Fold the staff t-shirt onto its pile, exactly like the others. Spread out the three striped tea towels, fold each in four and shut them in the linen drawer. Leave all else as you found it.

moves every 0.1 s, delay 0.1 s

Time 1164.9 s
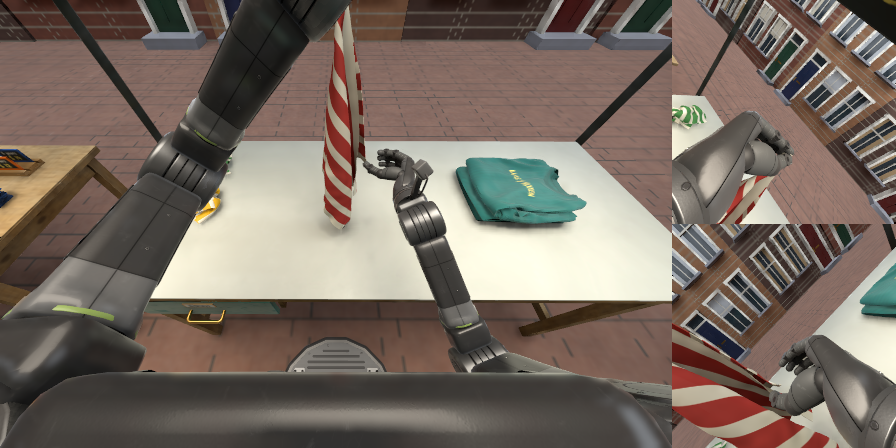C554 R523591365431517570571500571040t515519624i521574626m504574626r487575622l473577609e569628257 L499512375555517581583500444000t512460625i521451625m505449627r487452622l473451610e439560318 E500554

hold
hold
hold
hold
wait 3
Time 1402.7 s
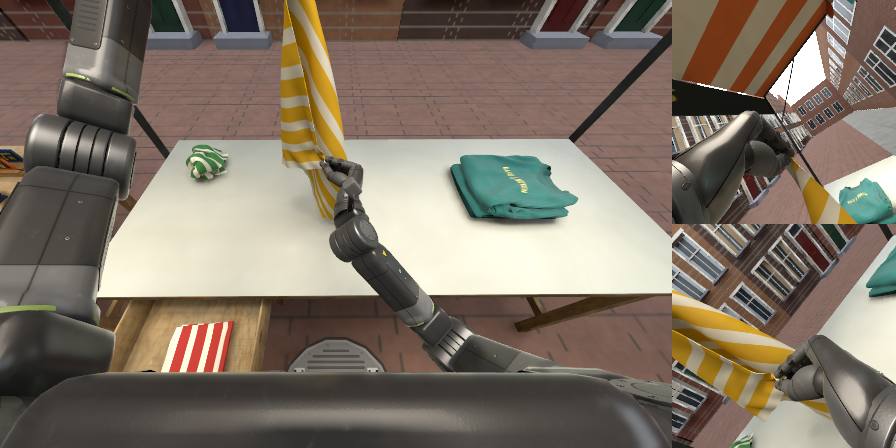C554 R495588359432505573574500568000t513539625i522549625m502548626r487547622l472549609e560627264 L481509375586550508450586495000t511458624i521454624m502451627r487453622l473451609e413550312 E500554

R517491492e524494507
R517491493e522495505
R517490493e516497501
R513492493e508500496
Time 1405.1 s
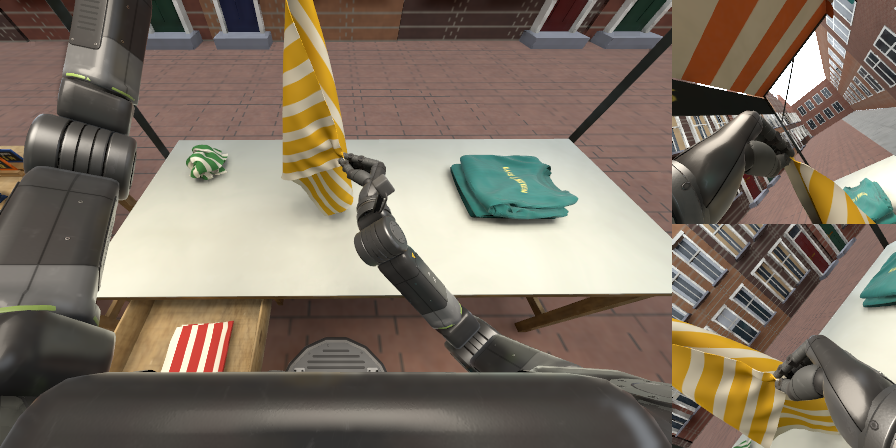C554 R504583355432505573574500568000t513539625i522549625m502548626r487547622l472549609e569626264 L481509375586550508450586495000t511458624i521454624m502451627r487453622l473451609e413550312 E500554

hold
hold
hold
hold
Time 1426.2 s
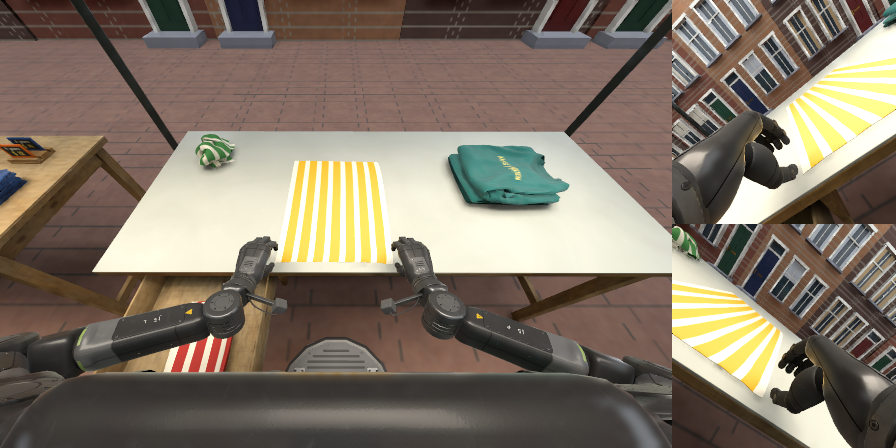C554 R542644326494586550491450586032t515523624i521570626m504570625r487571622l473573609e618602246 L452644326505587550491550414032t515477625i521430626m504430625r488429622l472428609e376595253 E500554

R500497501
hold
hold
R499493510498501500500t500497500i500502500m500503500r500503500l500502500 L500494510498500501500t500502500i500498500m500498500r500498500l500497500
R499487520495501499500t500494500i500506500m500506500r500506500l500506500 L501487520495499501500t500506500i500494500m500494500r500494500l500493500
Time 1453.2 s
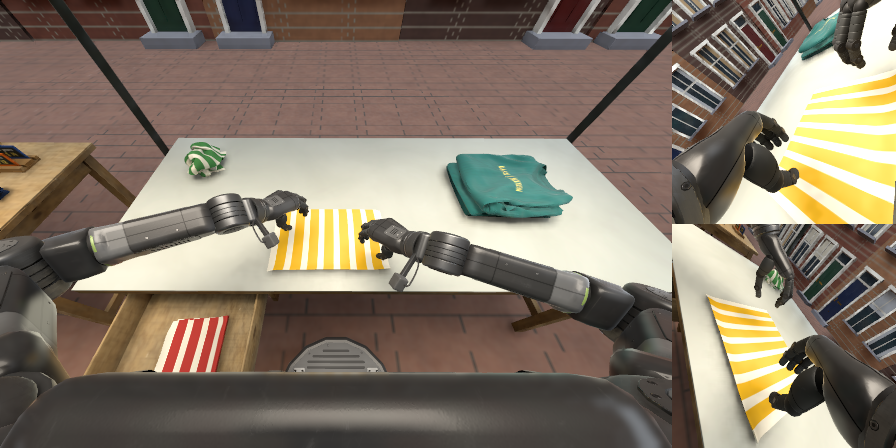C554 R521635327486597520430476567044t515517624i521576625m504576625r488577622l472578609e617590271 L471633351513597522430524433044t515483624i521423626m504424625r488423622l472421609e382576284 E500554

R479503500499484495500 L514503519500515505500
R479504500498485495500 L515503519500516506500
R480505500498485496500 L515504518500515506500
R480505500498485496500 L515504518500515505500
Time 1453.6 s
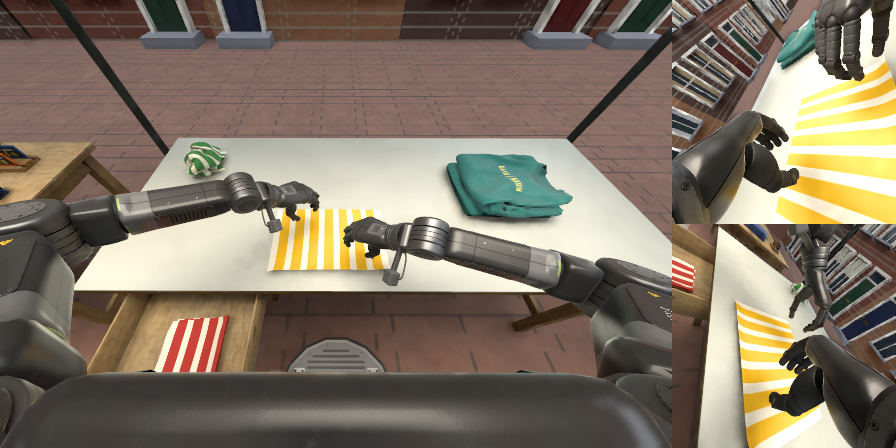C554 R512637327489598515415483550044t515517624i521576625m504577625r488577622l472578609e612589281 L477635359509598519415518450045t515483624i521423626m504424625r488423622l472421609e390569296 E500554

R480505500498484496500 L515506518500515505500e526489523
R479506500498484495500 L515507518500515506500
R479508499498484495500 L515509517500516506500
R480510499498485496500 L515513515500516505500
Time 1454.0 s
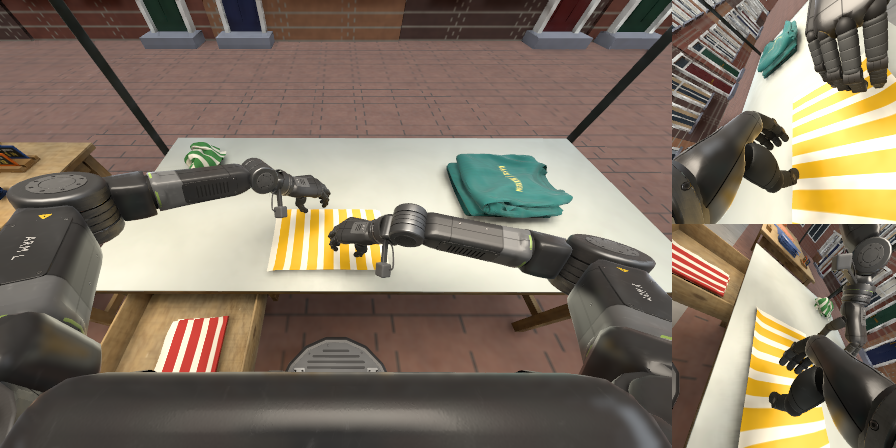C554 R504640327493599510405491530044t515517624i521576625m504577625r488577622l472578609e603586292 L483638367505598517405510470045t515483624i521423626m504424625r488423622l472421609e402568305 E500554

R480512499499485496500e477495521 L516515515500515505500
R480513499499485496500 L517517515500515505500
R481514500499485496500 L516518515501515505500
R484512500498488496500 L513516511501512504500
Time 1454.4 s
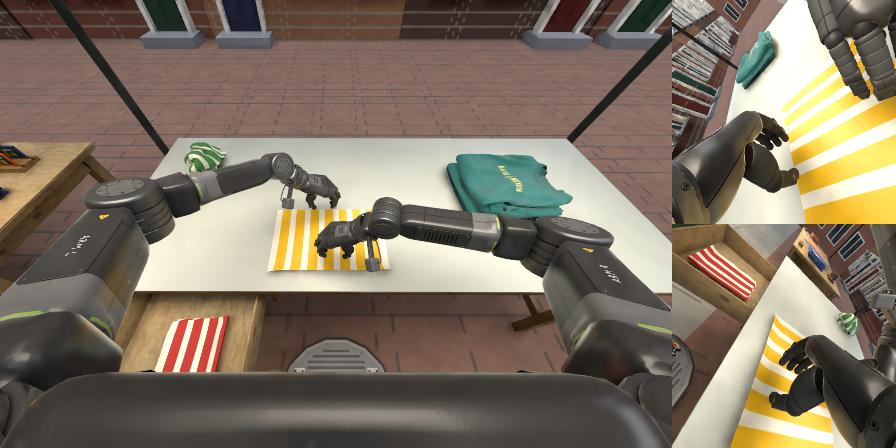C554 R497646327497600507401496511044t515517624i521576625m504577625r488577622l472578609e596585298 L488645373502599515401504489045t515483624i521423626m504424625r488423622l472421609e413574309 E500554

R488509499499491497500 L510511508500509504500
R494504498500495499500 L505505504500505502500
hold
hold
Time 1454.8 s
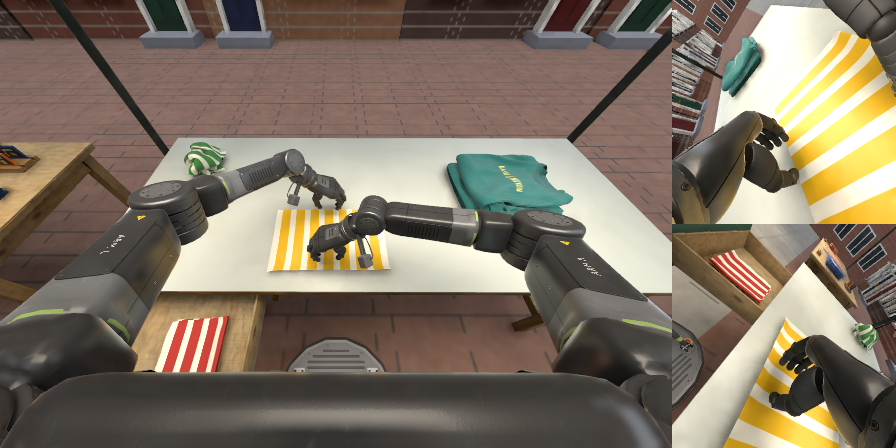C554 R493649327500600505400500500044t515517624i521576625m504577625r488577622l472578609e589586302 L492649376500599515400500500045t515483624i521423626m504424625r488423622l472421609e426578311 E500554

hold
hold
R500499500
hold
L500498498
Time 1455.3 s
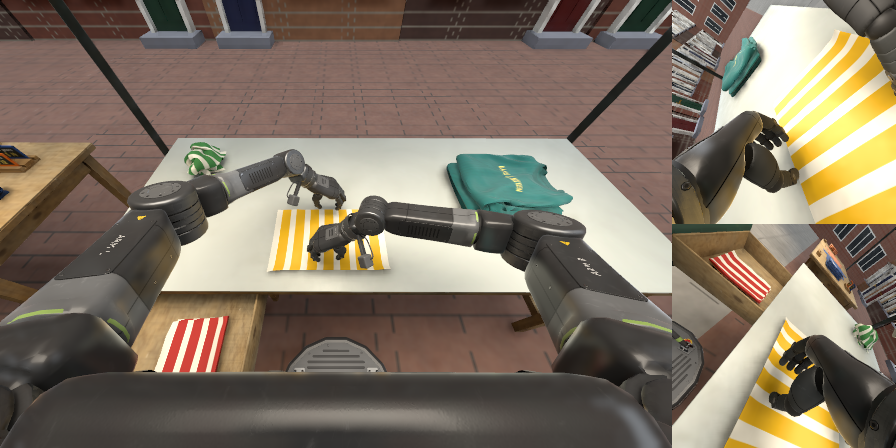C554 R493649327500600505400500500044t515517624i521576625m504577625r488577622l472578609e589586302 L492649376500599515400500500045t515483624i521423626m504424625r488423622l472421609e426578311 E500554

hold
L499498499
hold
hold
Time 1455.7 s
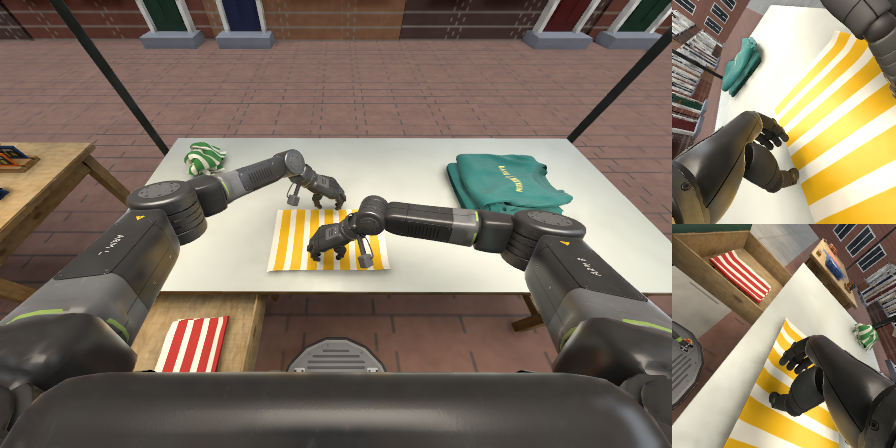C554 R493649327500600505400500500044t515517624i521576625m504577625r488577622l472578609e589586302 L492649376500599515400500500045t515483624i521423626m504424625r488423622l472421609e425578311 E500554

hold
R500502499 L500502498
R500506498 L500506498
R500510498 L501509499
R500512498 L501511499
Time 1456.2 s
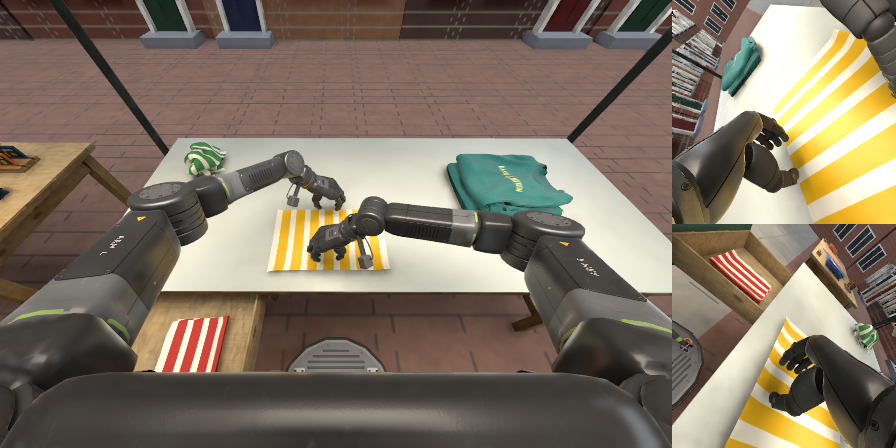C554 R493651327500600506400500500044t515517624i521576625m504577625r488577622l472578609e588587301 L492651376500599515400500500045t515483624i521423626m504424625r488423622l472421609e426579311 E500554

R500513499 L500512499
R499512499 L500512498
R499509499 L500509499
R500506498 L500506499
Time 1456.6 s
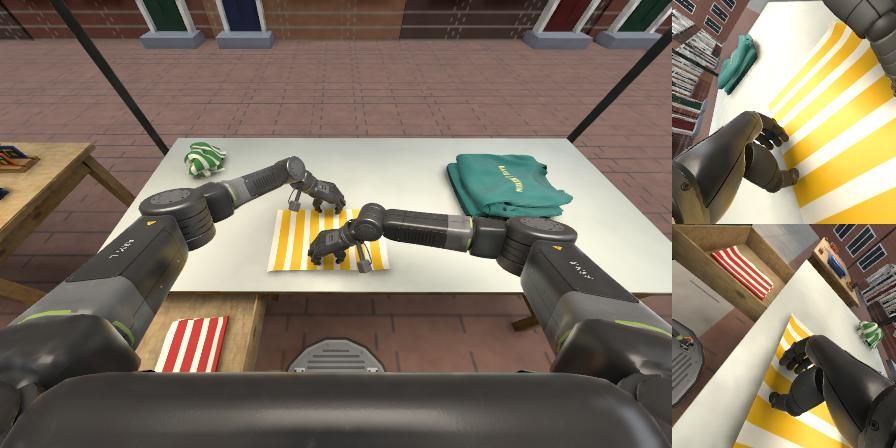C554 R492656327500600505400500500044t515517624i521576625m504577625r488577622l472578609e587589301 L492656376500599515400500500045t515483624i521423626m504424625r488423622l472421609e428582310 E500554

R500503498 L500503499
hold
hold
Rt501503500i500497500m500497500r500497500l500498500 Lt500497500i500504500m500503500r500503500l500502500
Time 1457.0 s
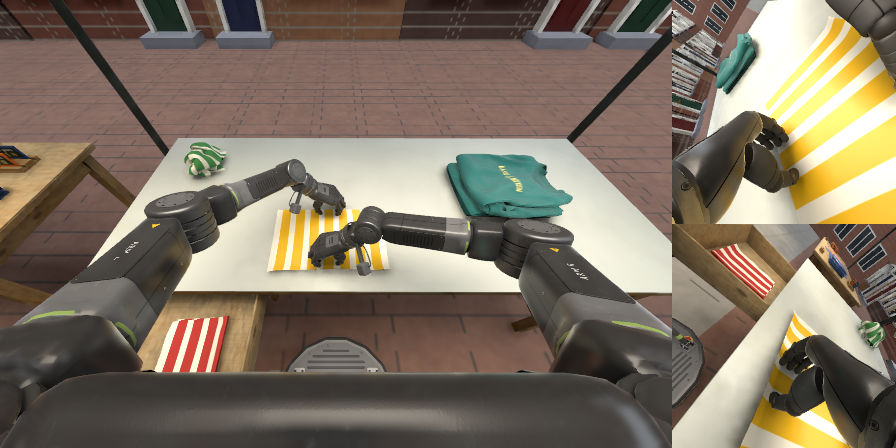C554 R492658327500600506400500500044t514517624i521576625m504577625r488577622l472578609e587590300 L492658376500599515400500500044t515483624i521424626m504424625r488423622l472421609e429583310 E500554

Rt501506500i500495500m500495500r500495500l500496500 Lt500495500i500506500m500505500r500505500l500505500
Ri500495500m500495500r500495500l500496500 Lt500495500m500505500r500505500
Rt500505500i500495500m500495500r500495500l500496500 Lt500495500i500506500m500505500r500505500l500505500
Rt500504500i500495500m500495500r500495500l500495500 Lt500496500i500506500m500505500r500505500l500505500
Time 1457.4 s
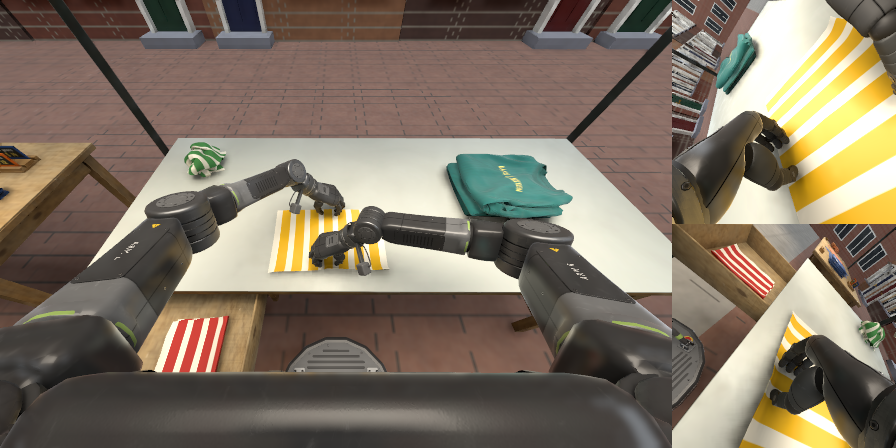C554 R492658327500600506400500500034t515522624i521572626m504571625r488571622l472574609e587590300 L492657376501599515400501500034t515478624i520429626m504429625r488429622l472427609e429583310 E500554

Rt500504500i500494500m500495500r500495500l500495500 Lt500496500i501506500m500505500r500505500l500505500
Rt500504500i500494500m500495500r500494500l500495500 Lt500496500i501507500m500505500r500505500l500505500
Rt500505500i500494500m500495500r500495500l500495500 Lt500496500i500507500m500505500r500505500l500505500
Rt500505500i500494500m500495500r500494500l501494500 Lt500496500i500507500m500505500r500505500l500505500
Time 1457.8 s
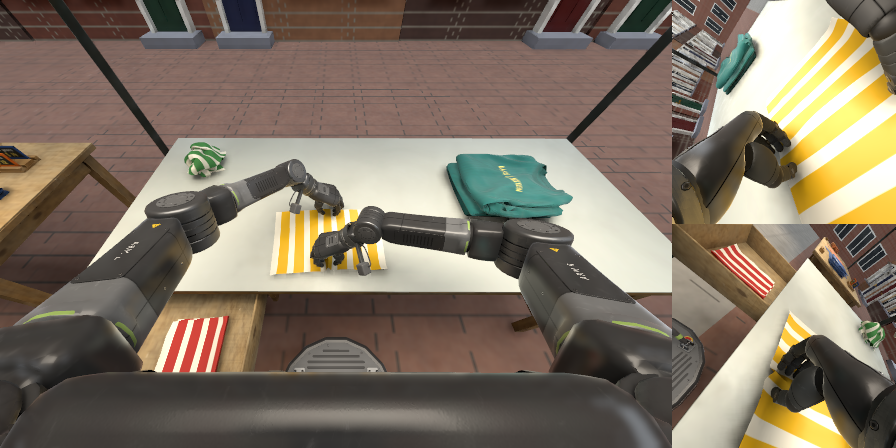C554 R492658327500600506400500500026t515525625i521566626m504565625r488565622l472568609e587590301 L492657376501599515400501500024t515474624i521435626m504435625r488435622l472432609e429583310 E500554

Rt501505500i500494500m500495500r500494500l501494500 Lt500495500i500508499m500505500r500505500l500506500
Rt501505500i500493500m500495500r500494500l500494500 Lt500495500i500508499m500505500r500505500l500506500
Rt500505500i500493500m500495500r500494500l500494500 Lt500495500i500507499m500505500r500505500l500506500
Rt500506500i500493500m500495500r500494500l500494500 Lt500495500i500506500m500506500r500505500l500506500
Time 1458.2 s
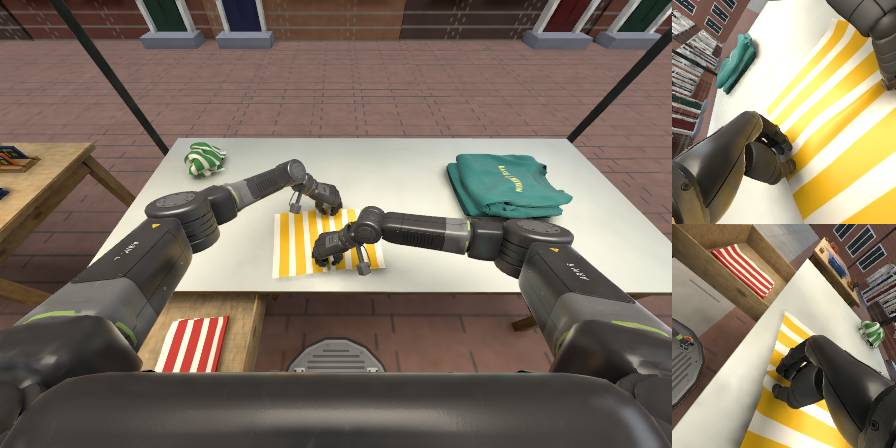C554 R492658327499600506400499500013t515531625i521559626m504559625r488558622l472561609e587590300 L492657376501599515400501500011t515468624i521444625m504441626r488441622l472440609e430583310 E500554

Rt500506500i500492499m500495500r500494500l500494500 Lt500495500i500505500m500506500r500505500l500506500
Rt500506500i500492499m500495500r500494499l500494500 Lt500494500i500506500m500506500r500506500l500506500
Rt500507499i500493498m500494499r500494499l500494500 Lt500493499i500507498m500506499r500506500l500506500
Rm500494499l500495500 Lt500492499m500506499r500506500l500505500
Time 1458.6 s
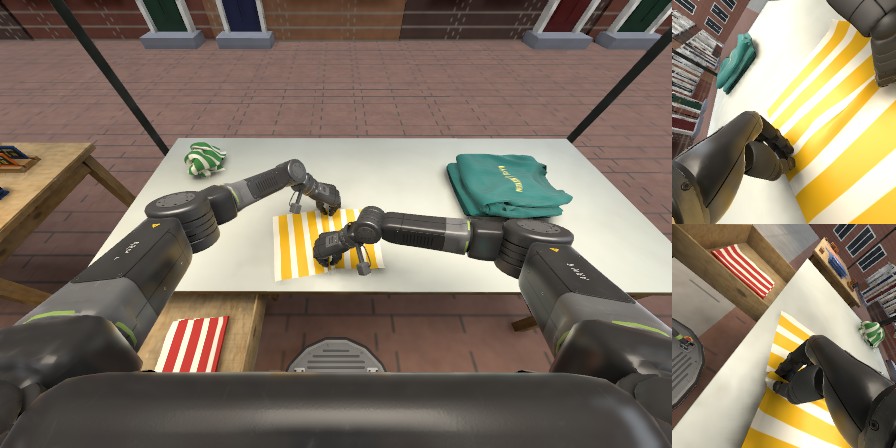C554 R492658327499600506400499500003t515535625i521552626m504553626r488550622l472552610e587590301 L492658376500599515400500500000t515464625i521450625m504450626r488449622l472448610e430583310 E500554

Rt500503499m500493499 Lt500492499m500504500
Rt501511497i499495498m501497498
Rt502524492i498488496m501495497 Lt500491499
Rt504534485i498483493m501492495
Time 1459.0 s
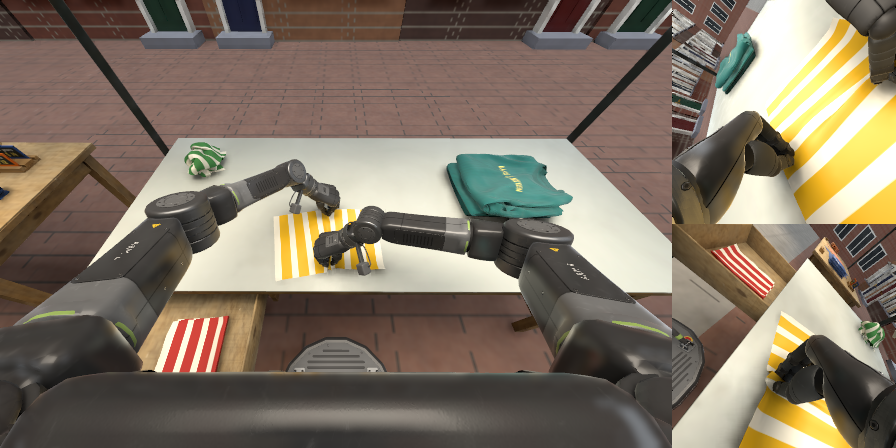C554 R492658327500600506400500500002t515534625i521551626m504551626r488548622l472549610e587590301 L492658376500599515400500500000t515462626i521453624m504453626r488452622l472451610e430583310 E500554

Rt504535483i498481491 Li500501500
Rt505535483i499481491 Lt502483494i499507497m501504498
Rm502490495 Lt503473488i498514494m501507496
Lt504467482i497518491m501509494
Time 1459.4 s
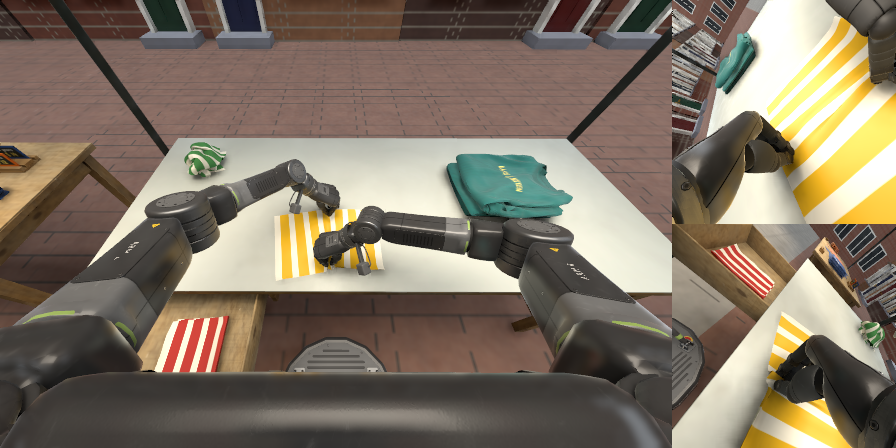C554 R492658327500600506400500500000t514536625i521551626m503553626r487548622l472549610e587590301 L492658376500599515400500500000t514457625i521451625m504453626r488452622l472451610e430583310 E500554

Lt505469483
hold
Lt505471485r500501500
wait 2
R500496499 L500495499
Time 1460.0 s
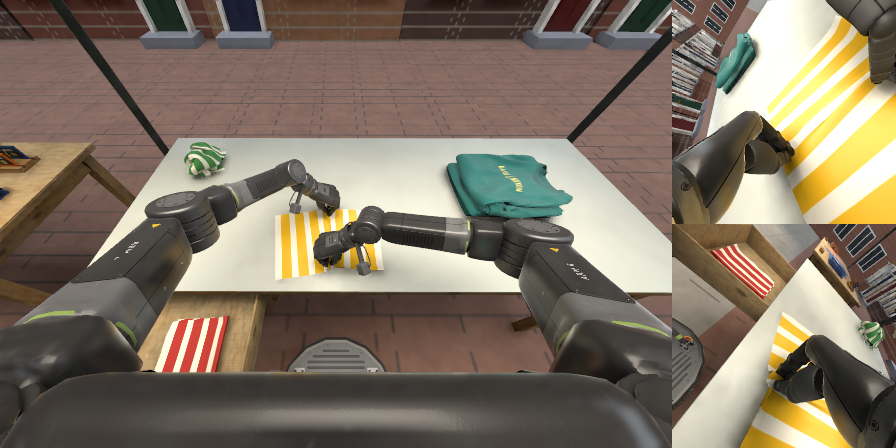C554 R492658327499600506400499500000t515536625i521551626m505553626r488548622l472549610e587590300 L492658376500599515400500500000t513455624i522452625m505452626r488453622l472451610e430583310 E500554

R500491499 L500490499
R500485499 L500484499e493489504
R500481499m500489494 L500481499
R500480499t504534484 L500479499
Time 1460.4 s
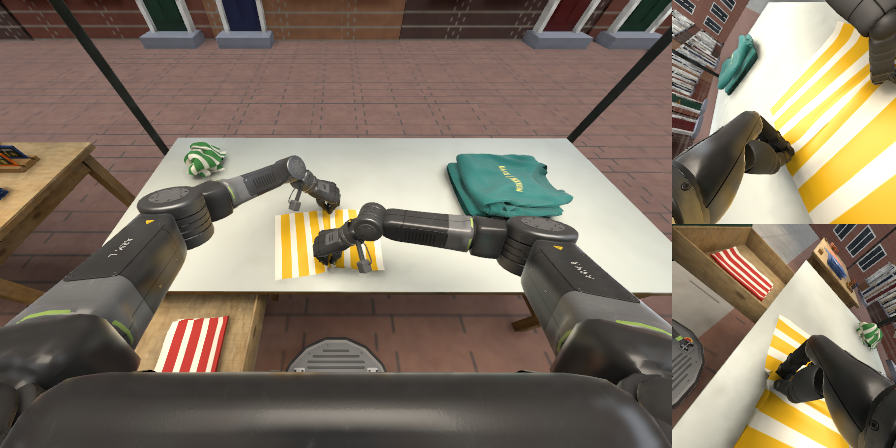C554 R492652326500600506400500500000t515537625i521551626m505553626r488548621l472549610e588588301 L492652376500599515400500500000t513455624i522452625m505452626r488453622l472451610e427579311 E500554

R500480499 L500479499
R500480499e502488505 L499479499t502502501i499498501m499498500r500496500l500496500
R500480499 L500481499t501503501i500497501m499497500
R500483500 L500484499t501502500
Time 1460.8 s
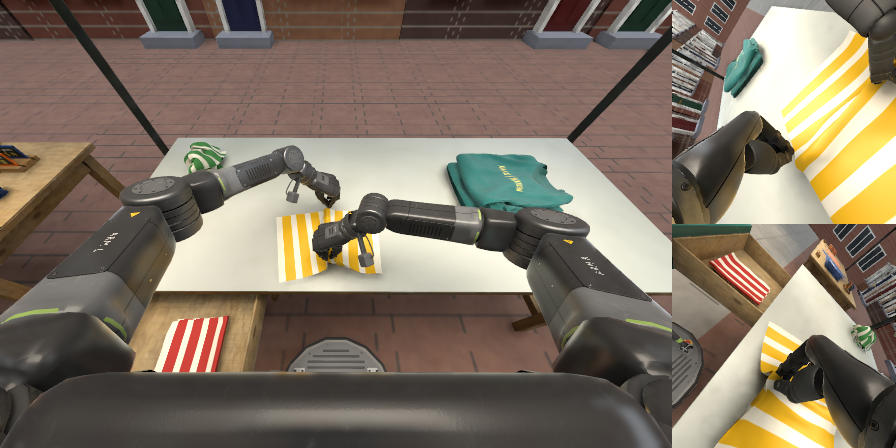C554 R492645327500600506400500500000t515537625i521551626m504553626r488548621l472549610e589585302 L492645376500599515400500500000t514457624i521449626m504451626r488452622l472449609e424576312 E500554

R500489499 L500488499t500499499
R500494499 Lt501498499i500502499
R500497499 Lt501497499m500501500
Lt501496499i500502499m500501499
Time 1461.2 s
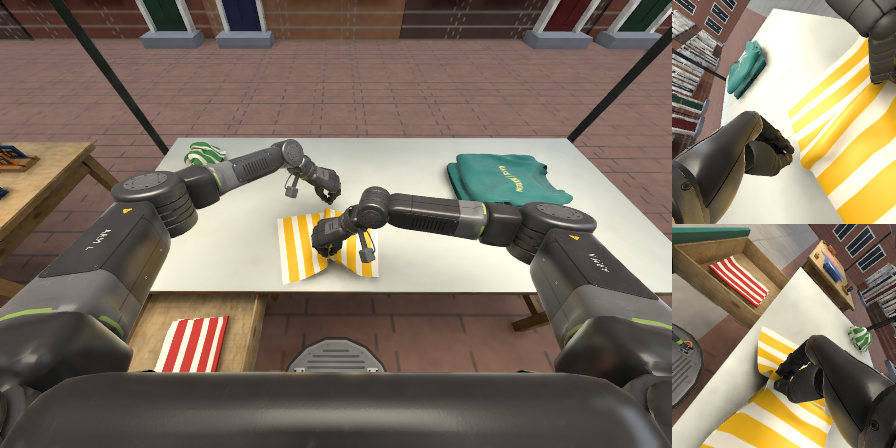C554 R493642327500600505400500500000t514537625i521551626m504553626r488548621l472549610e590582303 L492641376500599515400500500000t514458624i522449626m504449626r488450622l472447610e423574312 E500554

Li500502499
L500498499m500501499
Li499503499
Lt501496499m500502500
R500499498
L500498499
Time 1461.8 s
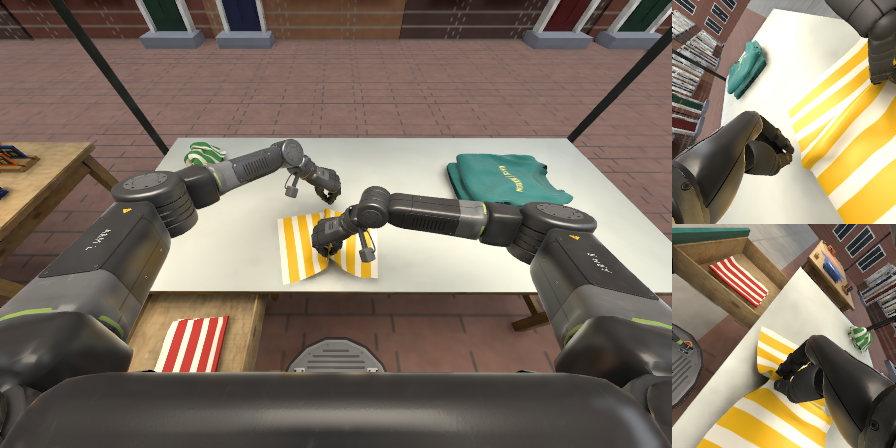C554 R493641327500600505400500500000t514537625i521551626m504553626r488547621l472549610e590582303 L492641376500599515400500500000t514457624i522448626m503449625r488449622l472447610e423573312 E500554

R500499498 Lt501497499i500502499
Lt501498499
hold
Lt501497499
Lt501496499i499503500
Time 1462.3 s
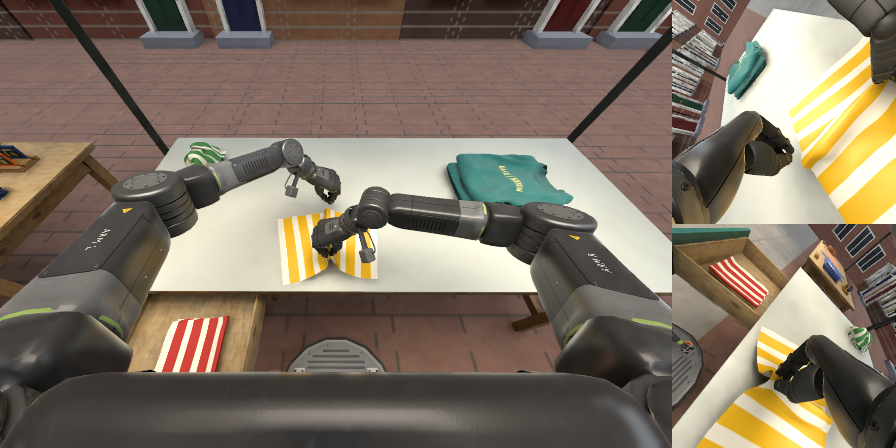C554 R493641326500600505400500500000t514537625i521551626m504553626r488547621l472549610e590582303 L492641376500599515400500500000t514457624i522448625m503450626r488449622l472447610e423573312 E500554

hold
hold
Lt501498499i500502499m501501499
hold
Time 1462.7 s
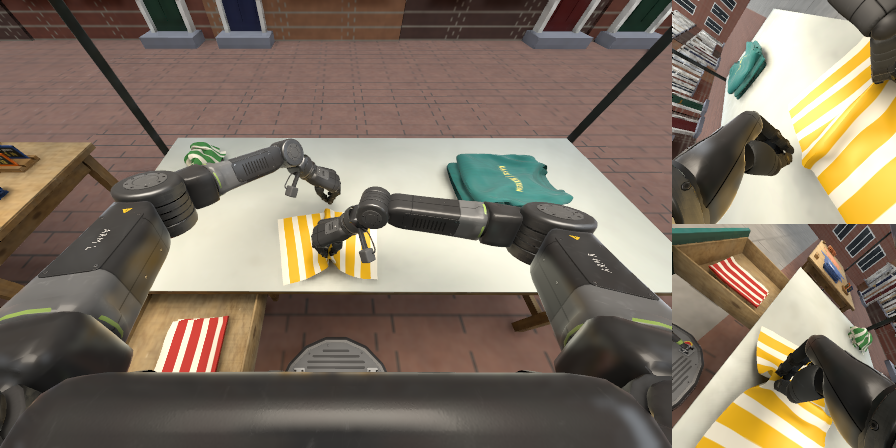C554 R493641326500600505400500500000t514537625i521551626m504553626r488547621l472549610e590582303 L492641376500599515400500500000t514457624i521449626m503450626r488449622l472447610e423573312 E500554

Lt501497499
Lt501496498i500503499
hold
Lt501496499
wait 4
L500500498t500498499i499500500m500499500r500497500l500498500
L500502498t500510501i501490502m500493501r500492500l498492501
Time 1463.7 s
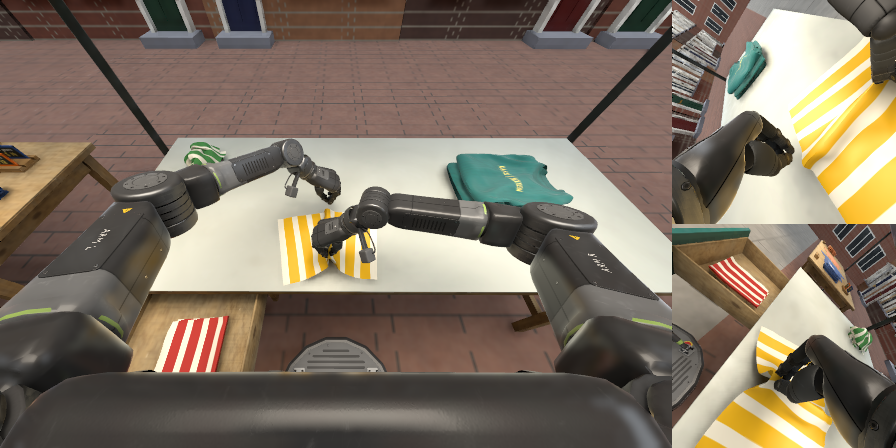C554 R493641326500600505400500500000t514537625i521551626m504553626r488547621l472549610e590582303 L492641376500599515400500500000t514457624i522449626m504450625r488449622l472447610e423573312 E500554

L499504497t500525501i500476501m499476501r499474501l499477501
L499504497t501528500i500476500m500472500r500472500l500474500
L499504497499500500500t500521499i499483499m500480499
L500505498t501510500i499490499m500490499l502490498
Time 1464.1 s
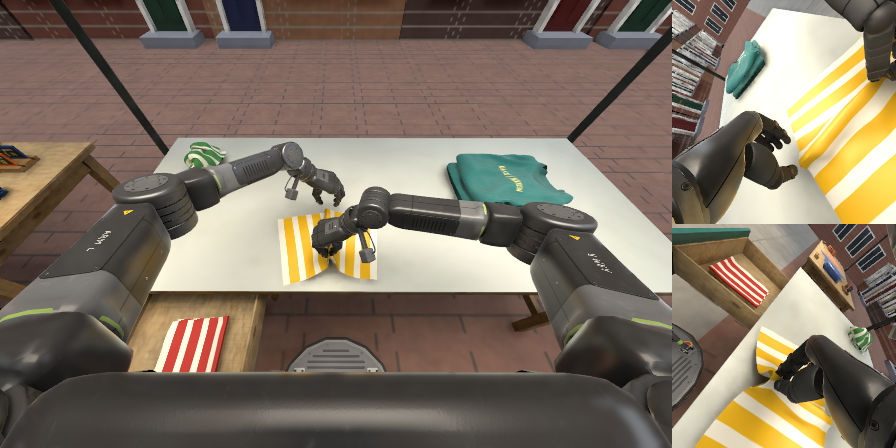C554 R493641326500600505400500500000t514537625i521551626m504553626r488547621l472549610e590582303 L492643375500599515400500500041t515481625i522426627m504425626r487423623l471423611e422574312 E500554

L500505497499500500500t500504500i499495499
L499505497
L499505497499500500500l500499500
L499505498
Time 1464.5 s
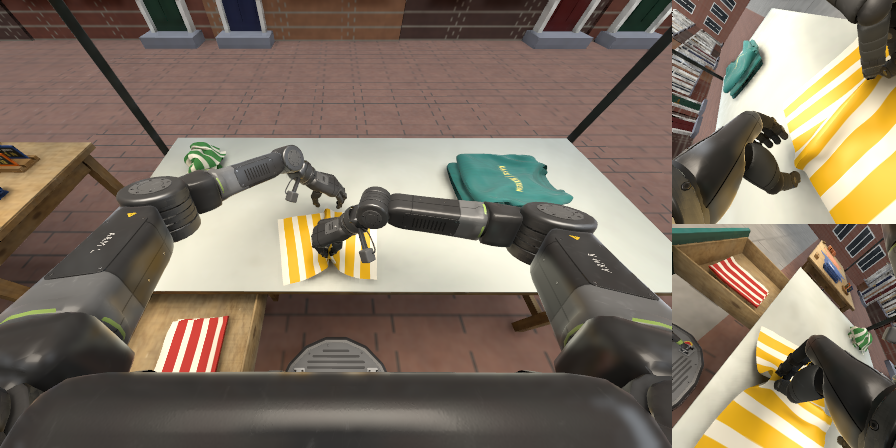C554 R493641326500600505400500500000t514537625i521551626m504553626r488547621l472549610e590582303 L491646374500599514400500500054t515488624i521419626m504419625r488418622l473417609e423576311 E500554

L500504498
L500504497
L500503497499500500500
L499503498
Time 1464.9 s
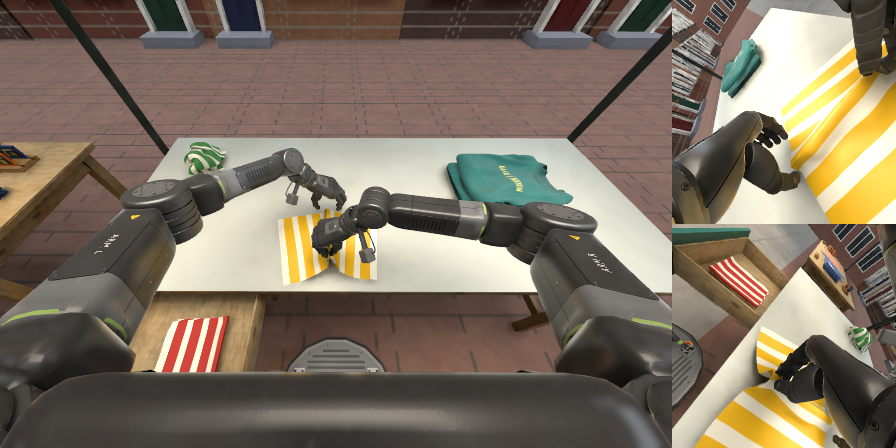C554 R493641326500600505400500500000t514537625i521551626m504553626r488547621l472549610e590582303 L491648374500599513400500500054t515488624i521419626m504419625r488418622l473416609e424577311 E500554

hold
hold
hold
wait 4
L500501498
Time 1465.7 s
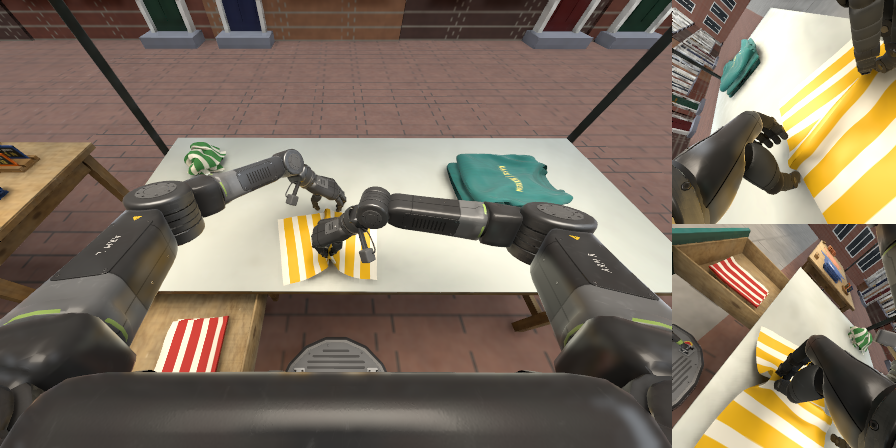C554 R493641326500600505400500500000t514537625i521551626m504553626r488547621l472549610e590582303 L491649374500599512400500500054t515488624i521419626m504419625r488418622l473416609e424578311 E500554

L500504498
L500507498
L500508498
L500509498
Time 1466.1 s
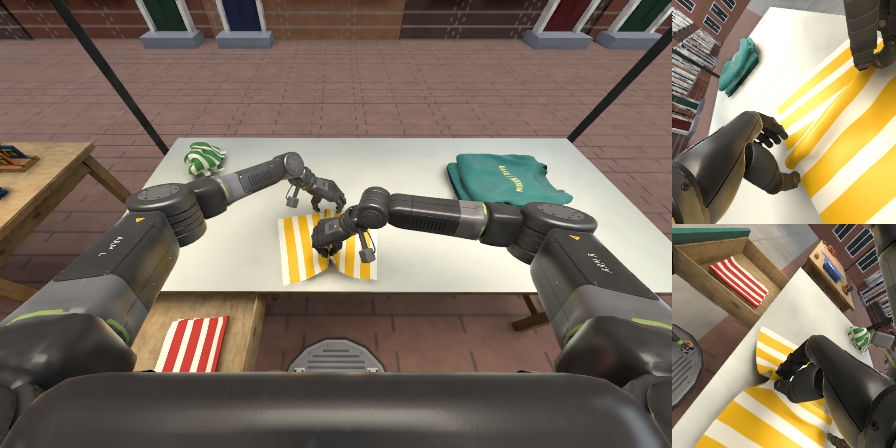C554 R493641326500600505400500500000t514537625i521551626m504553626r488547621l472549610e590582303 L491652373500599512400500500054t515488624i521419626m504419625r488418622l473416609e425580310 E500554

L500509499
L500510498e505503500
L500509498
L499507499
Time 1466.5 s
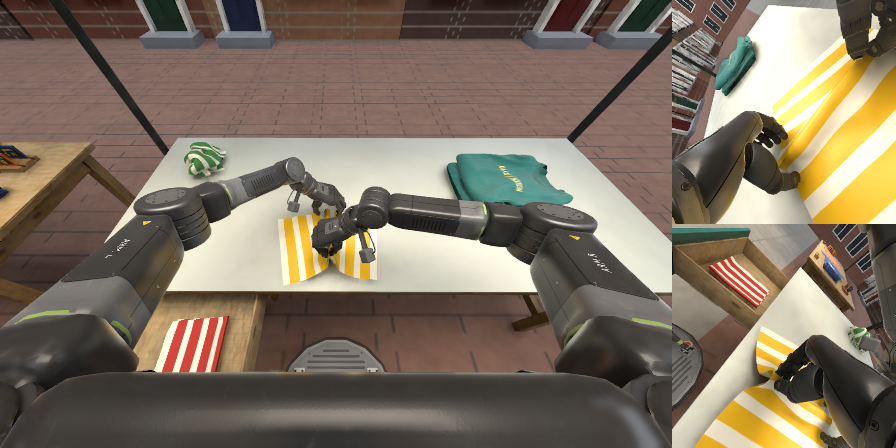C554 R493641326500600505400500500000t514537625i521551626m504553626r488547621l472549610e590582303 L491656373500599512400500500054t515488624i521419626m504419625r488418622l473416609e427581310 E500554

L500504498
L500502498
L500500499
Li500499500
hold
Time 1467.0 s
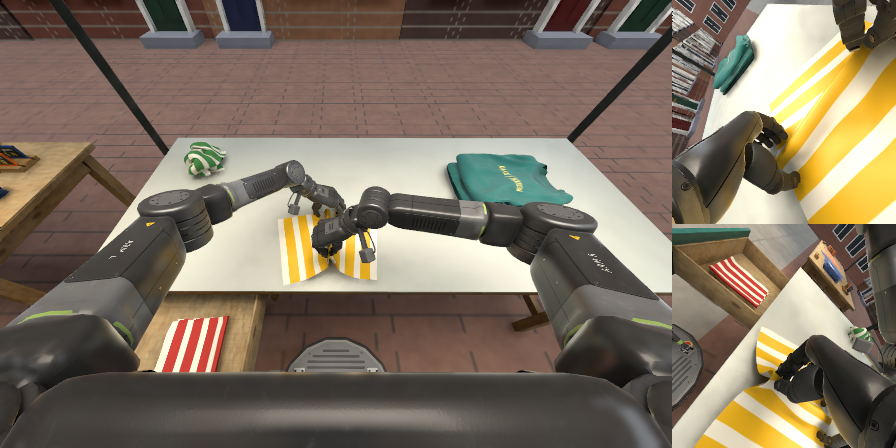C554 R493641326500600505400500500000t514537625i521551626m504553626r488547621l472549610e590582303 L491657373501599512400501500054t515488624i521419625m504419625r488418622l473416609e427582310 E500554

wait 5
Lt500495500i500505500m500505500r500505500l500505500
hold
Lt500495500i500505500m500505500r500505500l500505500
Lt500496500i500505500m500505500r500505500l500505500
Lt500496500i500505500m500505500r500506500l500505500
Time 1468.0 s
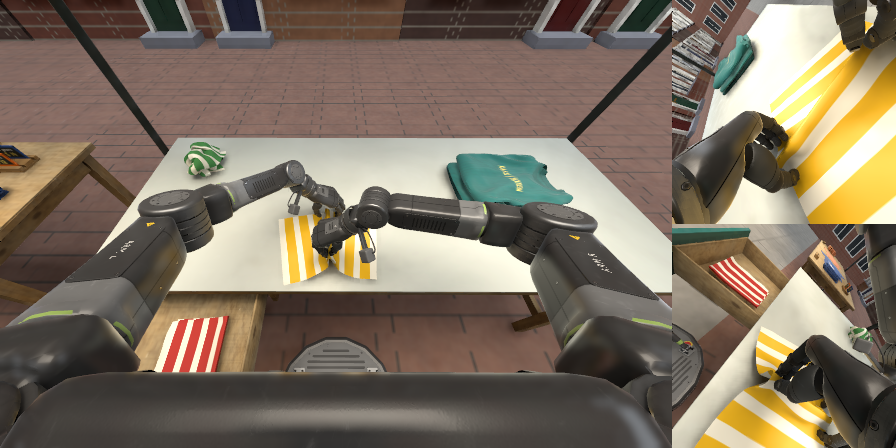C554 R493641326500600505400500500000t514537625i521551626m504553626r488547621l472549610e590582303 L491657373501599512400501500045t515484624i521423625m504424625r488423622l473421609e427582310 E500554

Lt500496500i500505500m500505500r500506500l500505500
Lt500496500i500505500m500505500r500506500l500505500
Lt500496500i500505500m500505500r500506500l500505500
Lt500496500i500506500m500505500r500506500l500505500
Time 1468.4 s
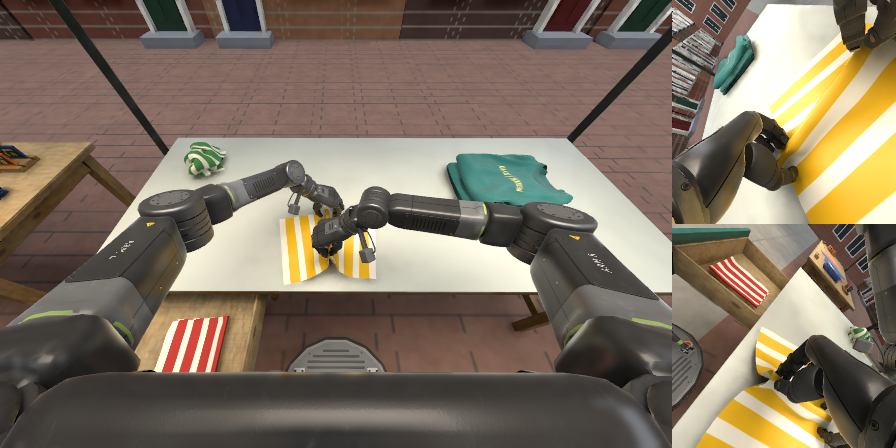C554 R493641326500600505400500500000t514537625i521551626m504553626r488547621l472549610e590582303 L491657373501599512400501500035t515479624i521428626m504430626r488430622l473427609e427582310 E500554

Lt500495500i500506500m500506500r500506500l500505500
Lt500495500i500506500m500506500r500506500l500505500
Lt500495500i500506500m500506500r500506500l500505500
Lt500495500i500506500m500506500r500506500l500505500
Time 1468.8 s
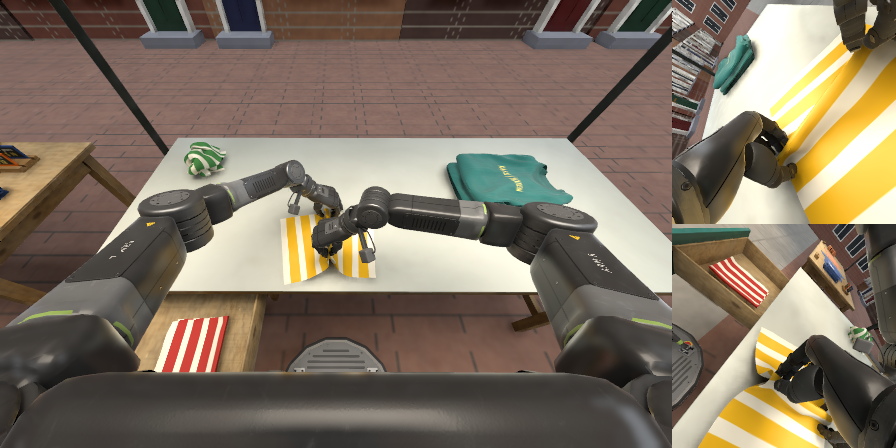C554 R493641326500600505400500500000t514537625i521551626m504553626r488547621l472549610e590582303 L491657373501599512400501500022t515474625i521435626m504438626r488439622l473435609e427582310 E500554

Lt500495500i500507500m500506500r500506500l499505500
Lt500495500i500507500m500506500r500506499l499505500
Lt500494499i500508499m500506499r500506499l500505500
Lt500493499i500509499m500506499r500506500l500505500
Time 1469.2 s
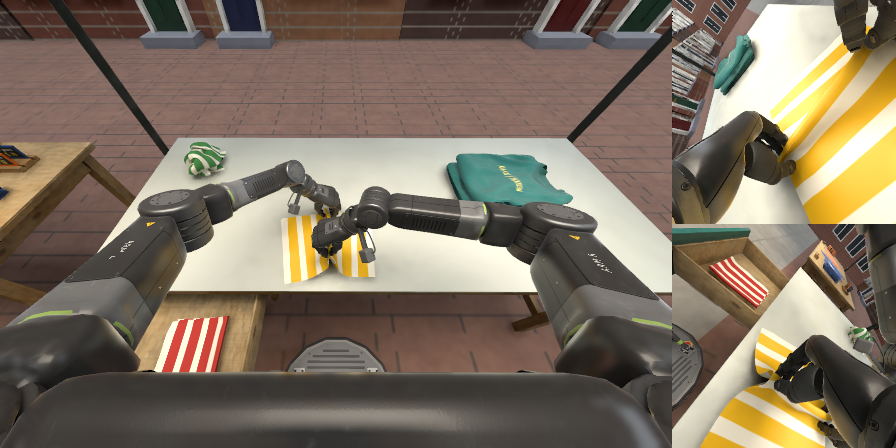C554 R493641326500600505400500500000t514537625i521551626m504553626r488547621l472549610e590582303 L491657373501599512400501500012t515469625i521441627m504445626r488447622l472441609e427582310 E500554

Lt500493500i500508499m500506500l500505500
Li500507499m500506500r500504500l500505500
Lt500497499i500507498m500503499l500506500
Lt501484495i499510497m501506497
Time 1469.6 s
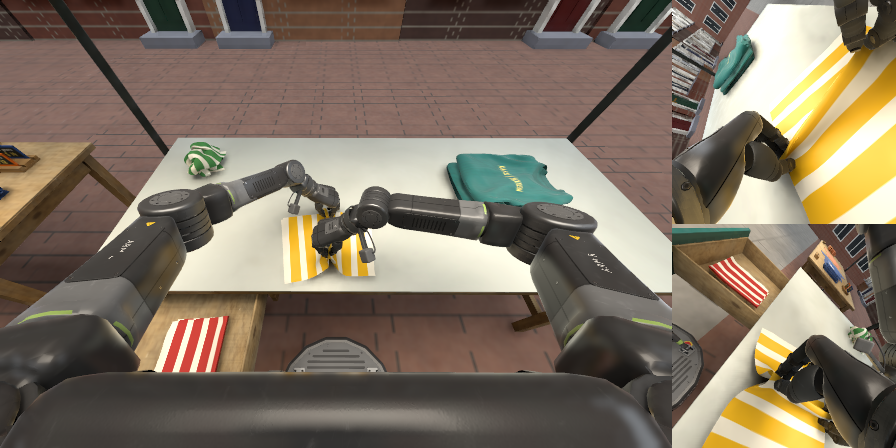C554 R493641327500600506400500500000t514537625i521551626m504553626r488547621l472549610e590582303 L491657373500599512400500500004t515467626i521448626m503449627r487452622l472447609e427582310 E500554

Lt503472489i498515494m501509495
Lt504464484i498518491m501511494
hold
hold
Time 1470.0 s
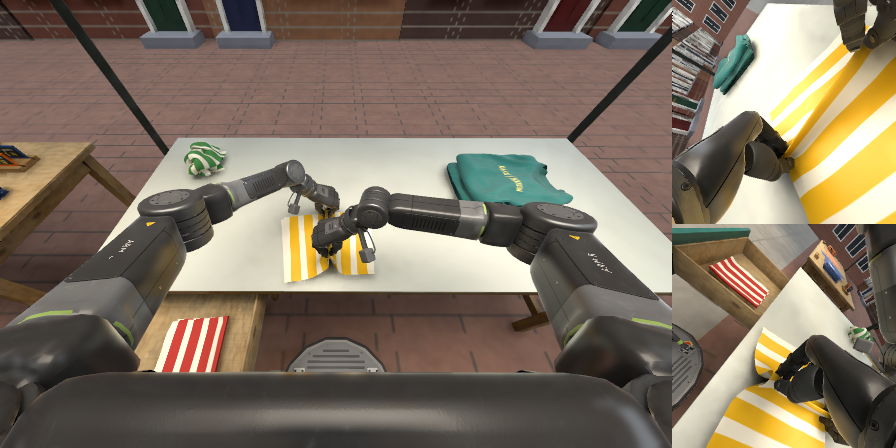C554 R493641326500600505400500500000t514537625i521551626m504553626r488547621l472549610e590582303 L491657373500599512400500500000t514464625i519450625m502451626r487453622l472451609e427582310 E500554

hold
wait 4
L500497499
L500492499
L501487500m503510495
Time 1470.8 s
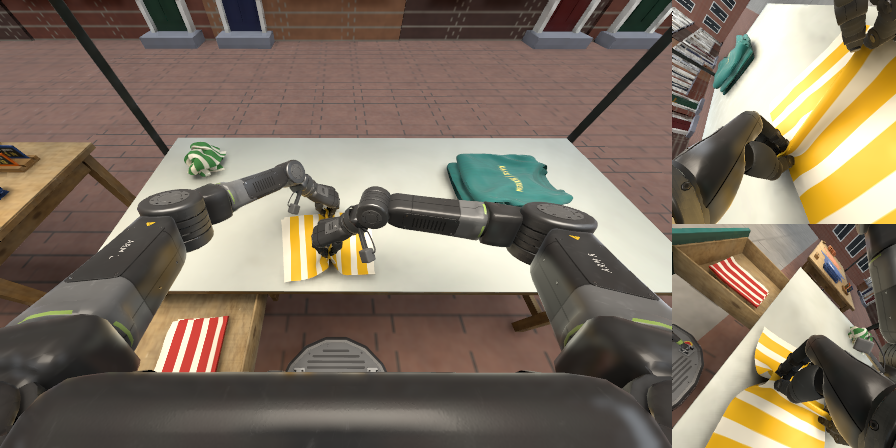C554 R493641326500600505400500500000t514537625i521551626m504553626r488547621l472549610e590582303 L491657373500599512400500500000t516463624i521449626m502451626r487453622l472451609e427581310 E500554

L501484501
L500483501i498520491
L500483501
L501483501
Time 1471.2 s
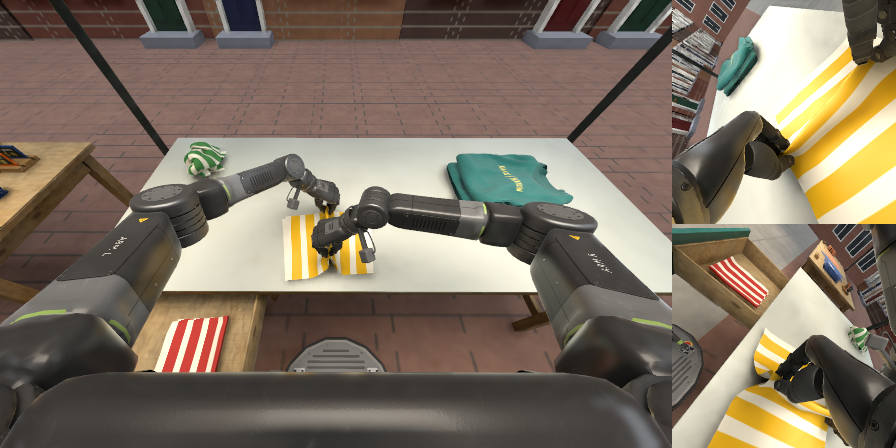C554 R493641326500600505400500500000t514537625i521551626m504553626r488547621l472549610e590582303 L491651374500599512400500500000t516463624i521449626m502452626r488453622l472451609e425578311 E500554

L501483501m503510495
L500483500
L500484500
L500486500
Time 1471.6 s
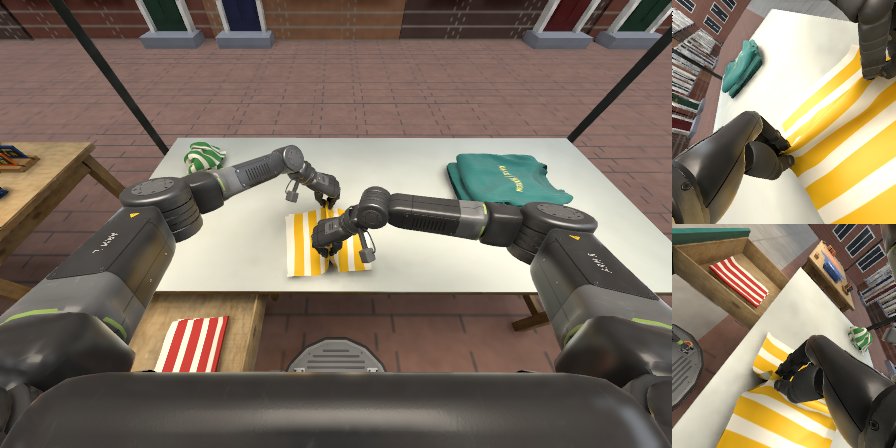C554 R493641326500600505400500500000t514537625i521551626m504553626r488547621l472549610e590582303 L492645374500599512400500500000t515463624i521449626m502452626r488453622l472451609e424576311 E500554

L500490500
L500494500
hold
hold
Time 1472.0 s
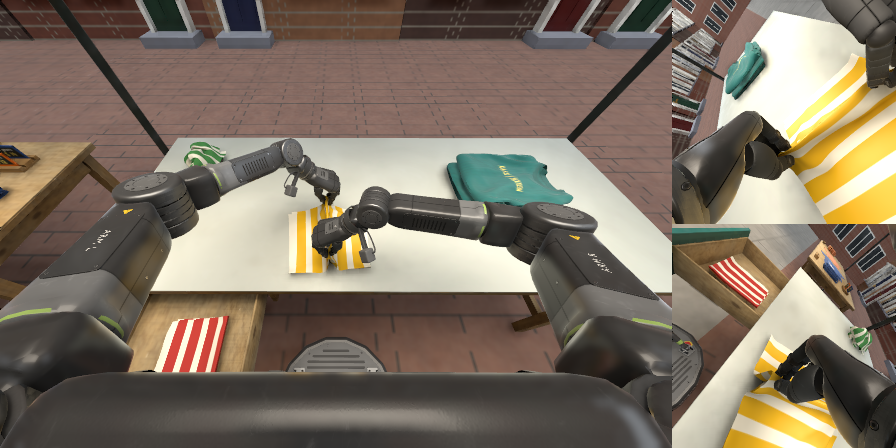C554 R493641326500600506400500500000t514537625i521551626m504553626r488547621l472549610e590582303 L492641375500599512400500500000t515463624i521449626m502452626r488453622l472451609e423574312 E500554

hold
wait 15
R499493499 L499494499e499493502
R500486499 L499487499e497489502
R500480499 L500480499
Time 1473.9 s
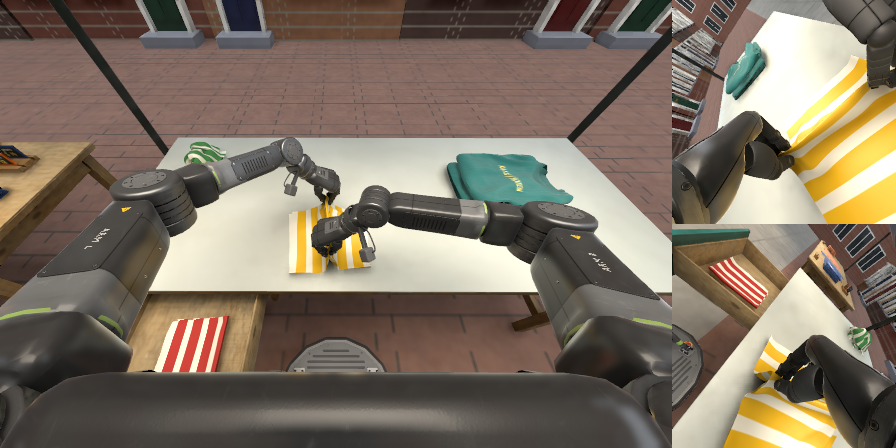C554 R492640326499600505400499500000t514537625i521551626m504553626r488547621l472549610e590582303 L491640375500599512400500500000t515463624i521449626m502452626r488453622l472451609e423573312 E500554

R500477499 L501477499
R500476499 L500475499
R500475499 L500475499
R500475499 L500475499
